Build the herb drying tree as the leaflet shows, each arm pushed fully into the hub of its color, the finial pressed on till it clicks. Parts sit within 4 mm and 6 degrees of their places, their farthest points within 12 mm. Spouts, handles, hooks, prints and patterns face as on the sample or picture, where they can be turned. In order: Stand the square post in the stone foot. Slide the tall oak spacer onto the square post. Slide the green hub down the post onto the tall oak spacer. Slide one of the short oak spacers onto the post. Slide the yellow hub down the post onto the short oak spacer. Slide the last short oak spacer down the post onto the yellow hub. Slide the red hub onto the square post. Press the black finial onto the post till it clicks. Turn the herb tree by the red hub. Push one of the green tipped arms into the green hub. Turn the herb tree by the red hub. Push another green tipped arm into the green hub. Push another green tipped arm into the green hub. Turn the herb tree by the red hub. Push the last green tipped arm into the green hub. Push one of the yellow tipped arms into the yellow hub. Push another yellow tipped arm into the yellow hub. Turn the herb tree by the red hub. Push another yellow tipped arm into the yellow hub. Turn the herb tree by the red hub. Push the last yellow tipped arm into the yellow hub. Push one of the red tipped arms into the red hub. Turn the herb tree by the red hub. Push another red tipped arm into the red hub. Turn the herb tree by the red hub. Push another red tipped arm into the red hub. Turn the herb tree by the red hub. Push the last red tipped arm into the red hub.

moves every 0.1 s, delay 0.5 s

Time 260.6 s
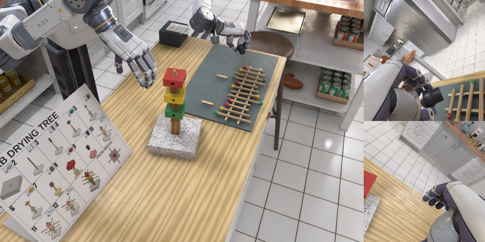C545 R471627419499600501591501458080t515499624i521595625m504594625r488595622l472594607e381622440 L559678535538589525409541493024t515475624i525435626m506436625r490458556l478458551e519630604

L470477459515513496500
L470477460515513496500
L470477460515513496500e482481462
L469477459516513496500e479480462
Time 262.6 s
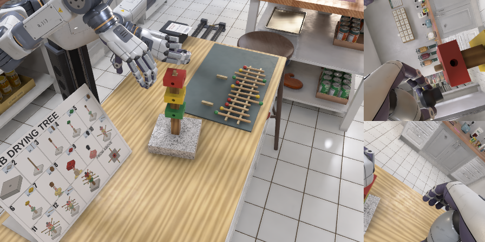C545 R471627419499600501591501458080t515499624i521595625m504594625r488595622l472594607e381622440 L500636455588531534461508592024t516474624i524434626m506436625r490457556l478458551e481613536

L500502500
L501500500
hold
hold
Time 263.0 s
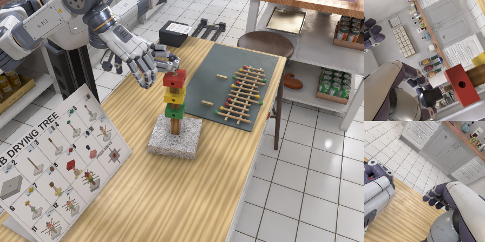C545 R471627419499600501591501458080t515499624i521595625m504594625r488595622l472594607e381622440 L495636448592526530469501595023t516474624i525435626m506436625r490457556l478458551e477618531

L500500500500500501500
L501501500500500503500
L501501500499500505500
L501501501499500506500
L501502501499500505500
L501503500500500504500
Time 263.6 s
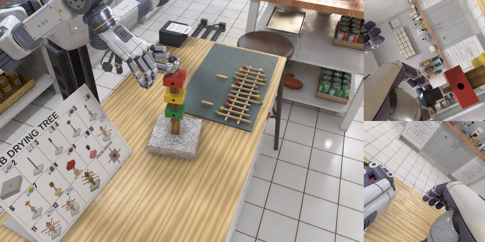C545 R471627419499600501591501458080t515499624i521595625m504594625r488595622l472594607e381622440 L495636448592526530469501595023t516474624i525435626m506436625r490457556l478458551e477619531

L500504499
L500505499
L500506500
L500506500
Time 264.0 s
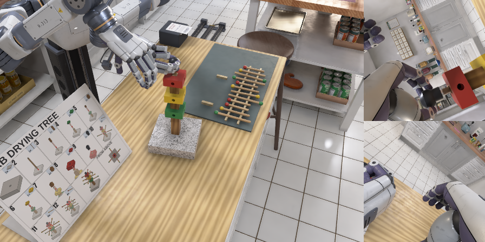C545 R471627419499600501591501458080t515499624i521595625m504594625r488595622l472594607e381622440 L496637448590532529469499595023t516474624i525435626m506436625r490457556l478458551e478619532

L500506500
L500506500
L500506500
L500506500
